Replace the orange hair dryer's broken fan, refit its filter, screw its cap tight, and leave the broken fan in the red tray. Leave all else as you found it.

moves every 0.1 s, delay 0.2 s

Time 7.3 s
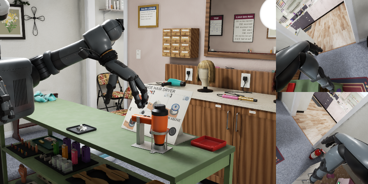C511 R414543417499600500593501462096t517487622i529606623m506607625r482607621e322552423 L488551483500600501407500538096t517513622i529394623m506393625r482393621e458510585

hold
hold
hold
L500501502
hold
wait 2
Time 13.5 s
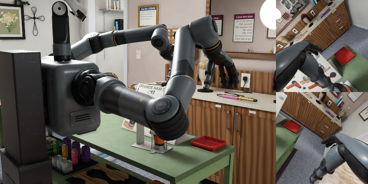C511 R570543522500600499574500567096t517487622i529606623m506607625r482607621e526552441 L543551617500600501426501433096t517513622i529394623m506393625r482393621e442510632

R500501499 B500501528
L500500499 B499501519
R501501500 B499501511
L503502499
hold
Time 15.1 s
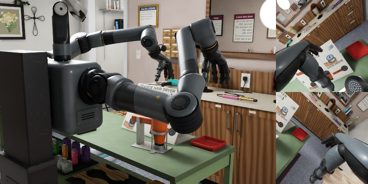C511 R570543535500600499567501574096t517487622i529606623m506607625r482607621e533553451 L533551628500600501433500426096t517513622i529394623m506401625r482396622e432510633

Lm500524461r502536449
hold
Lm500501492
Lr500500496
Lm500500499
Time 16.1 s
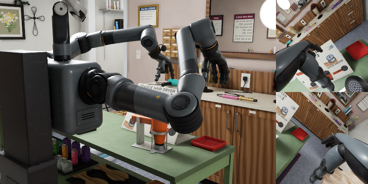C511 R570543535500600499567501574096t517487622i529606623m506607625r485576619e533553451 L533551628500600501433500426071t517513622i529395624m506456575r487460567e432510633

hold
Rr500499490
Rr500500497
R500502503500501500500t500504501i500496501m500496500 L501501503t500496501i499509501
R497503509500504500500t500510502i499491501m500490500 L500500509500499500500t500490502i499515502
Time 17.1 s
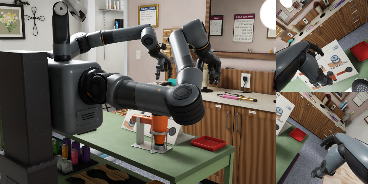C511 R563545547500600499582501557076t517500623i528592625m506593625r487540567e535542453 L533547640500600500439500421042t517496623i527417625m506456575r487460567e431510634

R479506541501519500500t500502500i500499500m500499500r500501500 L499487534500494500500t500488500i500505500
R482505534501517500500t500508500i500496500m500496500r500500499e471421524 L499491527500495500500t500490500i500505500
R482506533501517500500t500498500i500501500m500499500r500500501e475441535 L499492523501496500500t500496500i499508499m500500499r500500499
R480509540501520501500t500498500m500499500e481455548 L500494523501496500500t500502500i500502500m500501500r500499500
R479510544502521501500m500501500e487468553 L501496522500497500500t500499500r500500501
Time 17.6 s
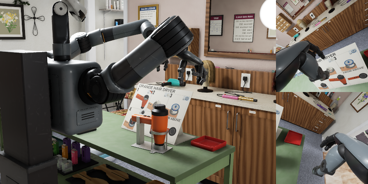C511 R553548564501600498596500528066t517507624i527589625m506590625r487540566e524495468 L531540655500600500446500416022t517481624i526428625m506456575r487460567e432510633

R482510537501516501500e494484540 L502499516500498500500m500500501r500500501
R486508526501512501500e501496526 L502500509t500497500
R489507519501510500500e512508519 L502500503
R491507517500510500500e524521518 L502500502
R493507516500509501500e532533517 L502501503500499500500
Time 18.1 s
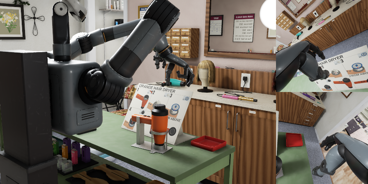C511 R543552581500600499600500499070t517503624i528590625m506590625r487541567e523487493 L531539662500600500449500414022t517480624i526428625m506456575r487460567e433510632

R497506513500507501500e530535511
R500504507501504500500e517521502
Re505506496
hold
hold
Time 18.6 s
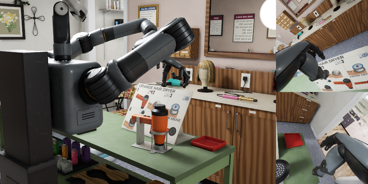C511 R541554586500600500599500488070t517503624i528590625m506590625r487541567e534500501 L531539663500600500450500413021t517480624i526428625m506456575r487460567e434510632

hold
hold
hold
hold
hold
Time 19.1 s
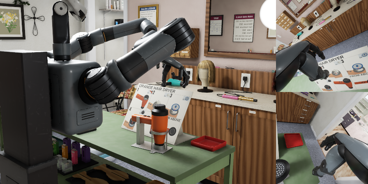C511 R541554586500600500599500489070t517503624i528590625m506590625r487541567e534500500 L531539663500600500450500414021t517480624i526428625m506456575r487460567e434510632

hold
R502502502 L503502503
R502503503e501502495
hold
L502502501
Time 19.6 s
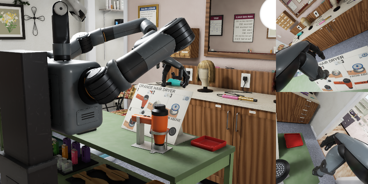C511 R541554586500600500599500489070t517503624i528590625m506590625r487541567e535501501 L532539663500600500450500413021t517480624i526428625m506456575r487460567e434510632

hold
hold
R502501500
R504500499499501500500
R507498497499501499500
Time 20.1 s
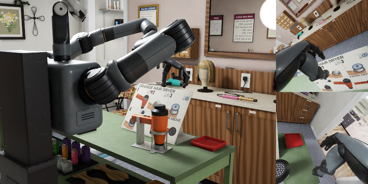C511 R541554586500600500599500489070t517503624i528590625m506590625r487541567e535501500 L531539663500600500450500414021t517480624i526428625m506456575r487460567e434510632

R510496495500501497500e497493487
R513493491500502496500e495491484
R516491488500503496500e495491482
R519489486499504496500e494492480
R521488483499504495500e493492478
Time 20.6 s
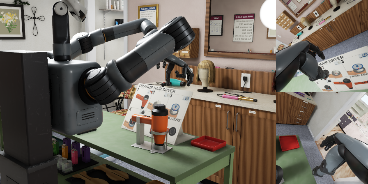C511 R548550581506600499599494485070t517503624i528590625m506590625r487541567e534499496 L531539663500600500450500414021t517480624i526428625m506456575r487460567e434510632

R523487480500504495500e493493474
R524486477500505495500e493493472
R524486474500505496500e493495470
R525486472500505496500e493498468
R524488470501506497500e493501467
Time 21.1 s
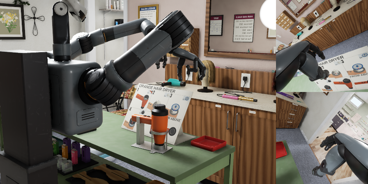C511 R559542569514599499596486477070t517503624i528590625m506590625r487541567e530495486 L532539663500600500450500414021t517480624i526428625m506456575r487460567e434510632

R523490469501506498500e494504466
R522493469501505499500e495508467
R520497470501504501500e496512467
R517501473502503502500e498516468
R515505476502502503500e501520471
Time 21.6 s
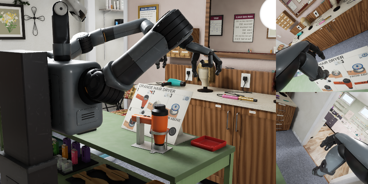C511 R572537550516599500593485467070t517503624i528590625m506590625r487541567e527497471 L532539663500600500450500414021t517480624i526428625m506456575r487460567e434510632

R512509480502501504500e504524474
R510512485502501505500e506525478
R508514491503502505500e507525483
R506516496504503505500e509526487
R504517501504502505500e510526490
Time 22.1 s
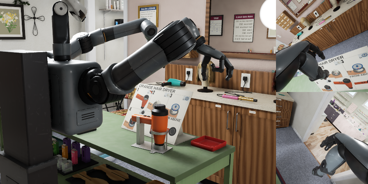C511 R577542540508599507593495463070t517503624i528590625m506590625r487541567e528506460 L532539663500600500450500414021t517480624i526428625m506456575r487460567e434510632

R502521505502502505500e524545497
R499518513502501505500e525541504
R498516520502500505500e513517508
R495516520500499504500e506503507
R490514521500498504500e505500508
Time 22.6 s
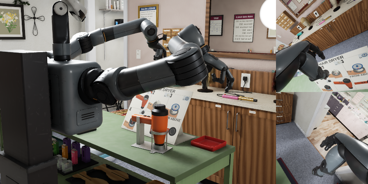C511 R576550542500599511592505462070t517503624i528591625m506590625r487541567e538524461 L532539663500600500450500414021t517480624i526428625m506456575r487460567e434510632

R489512521499498503500e505498508
R489511521499497502500e504495509
R489510522498496501500e504493510
R487508522498496500500e504493511
R487506521498496499500e504494512
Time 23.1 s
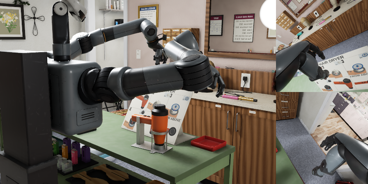C511 R569556553495599509594508466070t517503624i528591625m506590625r487541567e544527470 L532539663500600500450500413021t517480624i526428625m506456575r487460567e434510632

R487505519497496499500e503492510 L501501502
R488504517497496499500e502491510
R489503515498497498500e501491508
R491502513498497498500e501492507
R492501511498497498500e500491505
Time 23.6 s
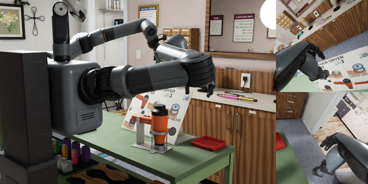C511 R562558562497600503596504473070t517503624i528591625m506590625r487541567e548526479 L532539663500600500450500414021t517480624i526428625m506456575r487460567e434510632

R493501509498498498500e499491504
R495502507498498499500e499493501
R497502506e498492499
R499502504499499499500e498494497
R500501502
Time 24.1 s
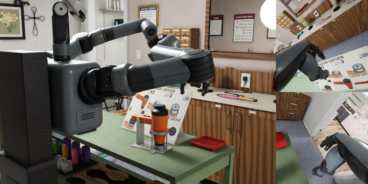C511 R559558566500600500597500476070t517503624i528591625m506590625r487541567e549524484 L532539663500600500450500414021t517480624i526428625m506456575r487460567e434510632

R501501501500500500500
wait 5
R501502502
hold
hold
R497502507500501500500e499493501
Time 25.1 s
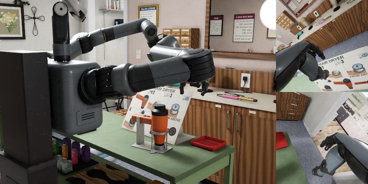C511 R559558566500600500597500477070t517503624i528591625m506590625r487541567e549524484 L532539663500600500450500414021t517480624i526428625m506456575r487460567e434510632

R493503513500503500500e500490509
R487503521500505500500e501488521
R481503529500507501500e500484532
R475504537500509501500e496475542
R471504542500511500500e491471549
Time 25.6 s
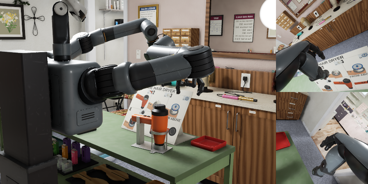C511 R551559576500600500595500468070t517503624i528591625m506590625r487541567e550520495 L532539663500600500450500414021t517480624i526428625m506456575r487460567e434510632

R469505544500511500500e485470552
R468508544500511500500e479470551
R470511543500511500500e473471549
R472514540500511501500e469474545
R476517535501509501500e469479537
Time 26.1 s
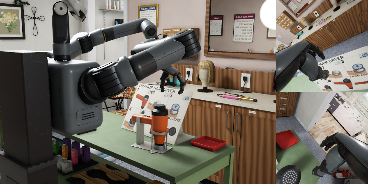C511 R535563599500600499585500448070t517503624i528591625m506590625r487541567e541506526 L532539663500600500450500413021t517480624i526428625m506456575r487460567e434510632

R481520528501508500500e472485530
R487522519500507500500e478490521
R493522512500505501500e484492513
R497518507501503501500e490492505
R500512503501502500500e494492500
